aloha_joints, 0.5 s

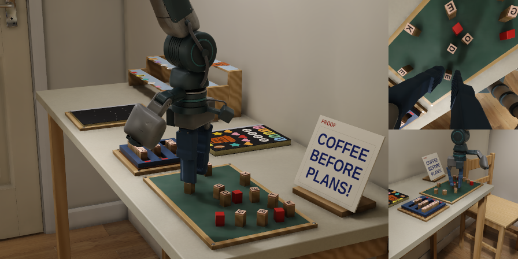R joints 7 50 104 1 25 -113, 567 -65 42, 0 0 -100, -97 -26 -1, 21. Torso joints 266. Camera -233 -922 502, 66 69 -30, 73 -69 0
[0.123, 0.879, 1.811, 0.012, 0.445, -1.966, 0.23, 0.266]

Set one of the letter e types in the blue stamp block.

[0.121, 0.924, 1.789, 0.013, 0.423, -1.965, 0.13, 0.266]
